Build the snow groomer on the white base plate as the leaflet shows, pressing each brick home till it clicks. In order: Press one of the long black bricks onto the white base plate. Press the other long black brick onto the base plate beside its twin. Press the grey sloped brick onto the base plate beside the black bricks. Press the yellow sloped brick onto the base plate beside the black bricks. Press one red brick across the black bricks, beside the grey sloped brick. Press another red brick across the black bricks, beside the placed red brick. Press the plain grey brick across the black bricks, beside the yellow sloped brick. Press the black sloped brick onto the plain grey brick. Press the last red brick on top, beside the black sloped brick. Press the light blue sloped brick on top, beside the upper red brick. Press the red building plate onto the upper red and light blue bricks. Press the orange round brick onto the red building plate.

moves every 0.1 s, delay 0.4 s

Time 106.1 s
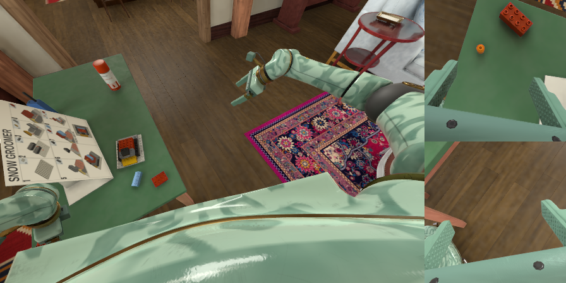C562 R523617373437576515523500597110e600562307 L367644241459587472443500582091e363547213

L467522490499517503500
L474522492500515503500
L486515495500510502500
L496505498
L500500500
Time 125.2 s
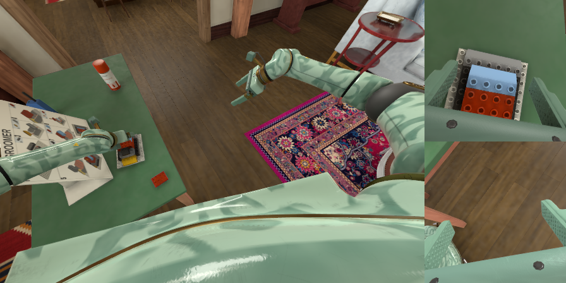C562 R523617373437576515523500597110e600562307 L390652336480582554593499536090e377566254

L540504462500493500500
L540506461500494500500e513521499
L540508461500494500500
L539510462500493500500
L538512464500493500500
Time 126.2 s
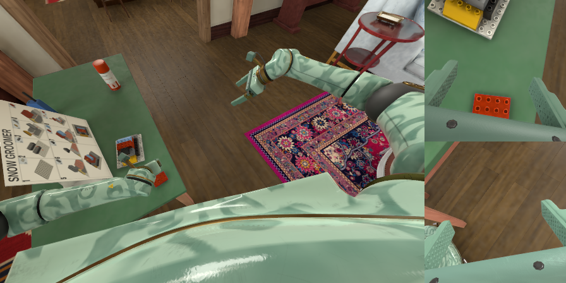C562 R523617373437576515523500597110e600562307 L428653301468581549583499555090e386584246

hold
L500500500
L500502500500499500500
L500512501
L501523501499499500500
L501524501499499500500
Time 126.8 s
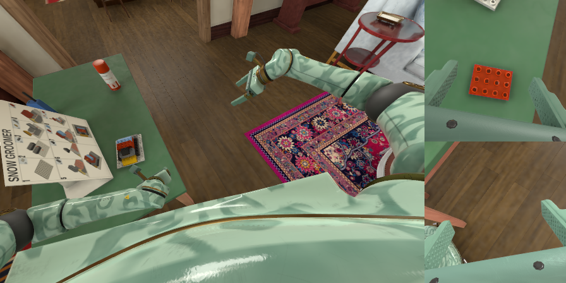C562 R523617373437576515523500597110e600562307 L436658293466581547581500559090e391590245

L501518500e507503505
L500513500
L500508500
L500504499
L500501499
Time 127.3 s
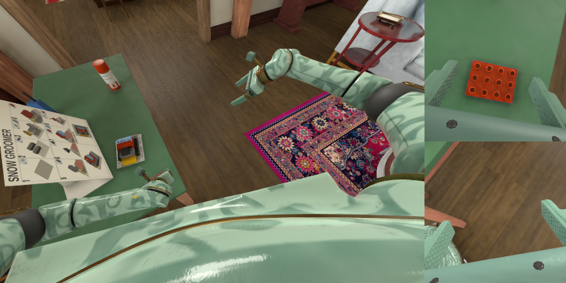C562 R523617373437576515523500597110e600562307 L436667293465582546579500561090e394592245

hold
hold
L500500500500500500460
L500500500500500500460
L500499500500500500460
L500499500500500500460
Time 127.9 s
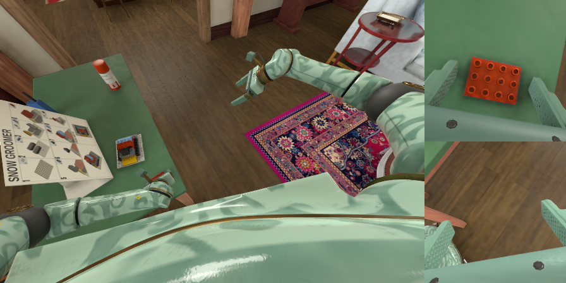C562 R523617373437576515523500597110e600562307 L436670293465582546579500561090e396593246

L500500500500500500490
L500500499500500500490
L500492499500500500490
L499478500500501500500
L493466506500503500500
L484460514500505501500
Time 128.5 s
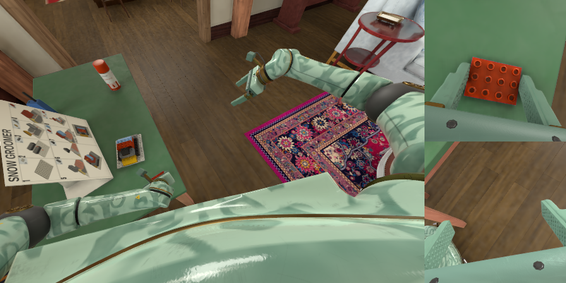C562 R523617373437576515523500597110e600562307 L436670294465582546579500561063e396593247

L474462523500506501500
L467468529500506500500
L463475532500506500500
L461481534500507500500
L459486535500507500500
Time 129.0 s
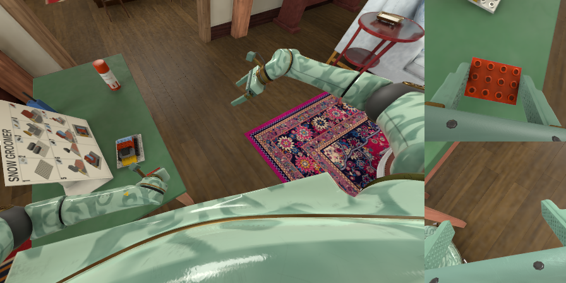C561 R523617373437576515523500597110e600562307 L434660295467582547581500558063e389587246

L458491535500507500500
L458496536500507500500e490478503
L459501536500507500500e494483506
L463508532500506500500e499491507
L471515525500505500500e503499508
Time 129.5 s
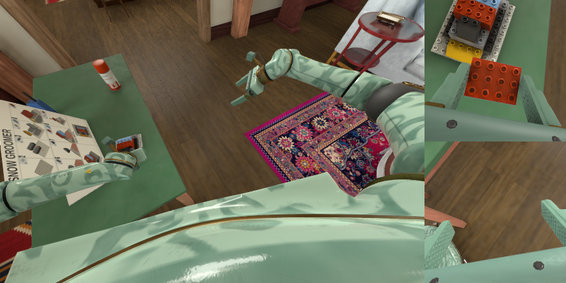C562 R523617373437576515523500597110e600562307 L416646311472582550588501548063e377571247

L481514516501504500500
hold
L499502500
hold
hold
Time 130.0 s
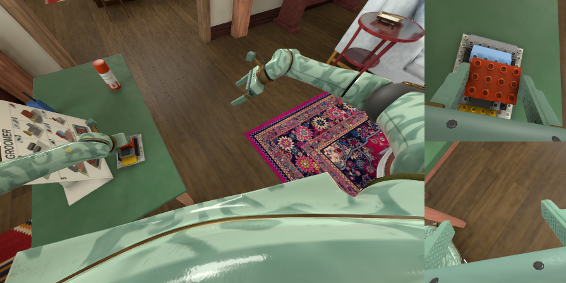C562 R523617373437576515523500597110e600562307 L394648330479582553593500537063e374564250

hold
L501500500
L502500500
hold
hold
hold
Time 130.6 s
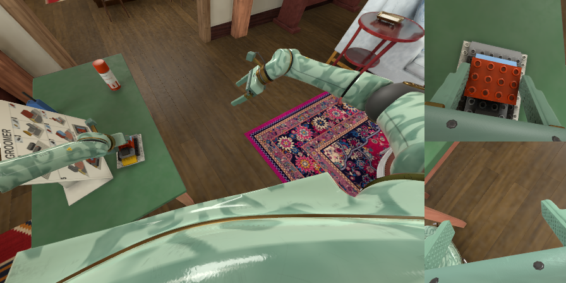C562 R523617373437576515523500597110e600562307 L392650332479582554593500536063e375565250

L500503499
L500507499
L500509500
L500507500
L500504499501499500500
hold
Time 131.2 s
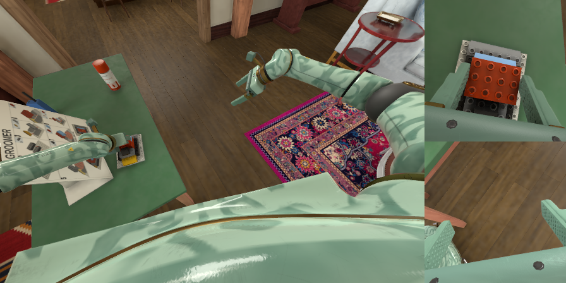C562 R523617373437576515523500597110e600562307 L392651332479582554593500536063e375565251

hold
hold
L500500499
L500499499500500500500
hold
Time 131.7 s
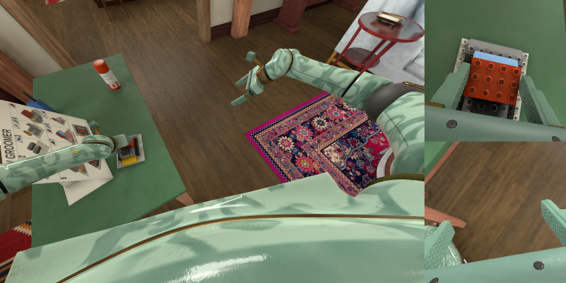C561 R523617373437576515523500597110e600562307 L392653332479581555593500536063e376567251

hold
L500501500
L500502500
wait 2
L500505500499500500500
L500508500
L500512500498500499500
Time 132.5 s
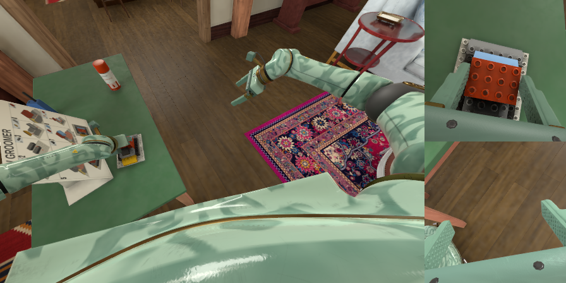C561 R523617373437576515523500597110e600562307 L392653332479581555593500536063e376567251

L500516500
L500518500496500500500
L500518499
L500518499497500500500
L500518499499500499500
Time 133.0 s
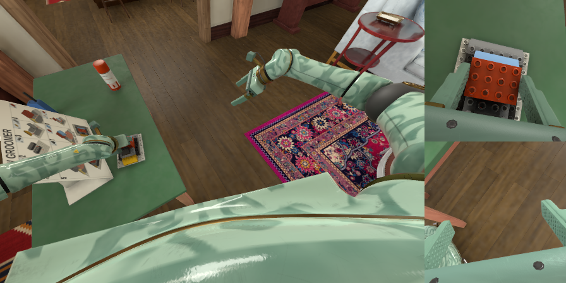C561 R523617373437576515523500597110e599562308 L392654333479581555593500536063e376567252

L500516498
L500513498498500499500
L500507498498500500500
L500502498
L501501498499500500500
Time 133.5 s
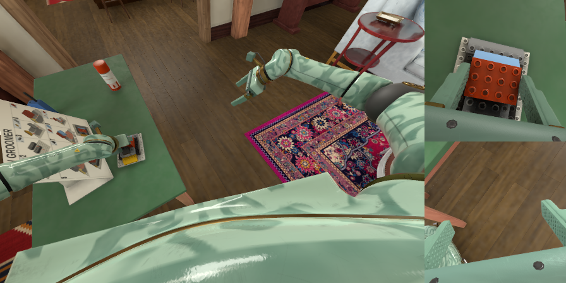C561 R522617373437576515523500597110e599562308 L391654334479581555593499536063e376568253

hold
hold
L500501499
L500501499499500500518
hold
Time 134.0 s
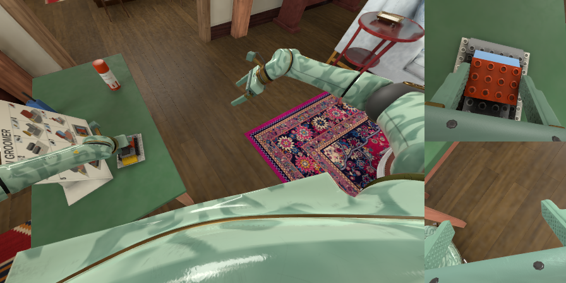C562 R523617373437576515523500597110e600562307 L392654332479581555593499536063e377567251

hold
L500499500
L500497500
L501485499500499500500
L502473495501497500500
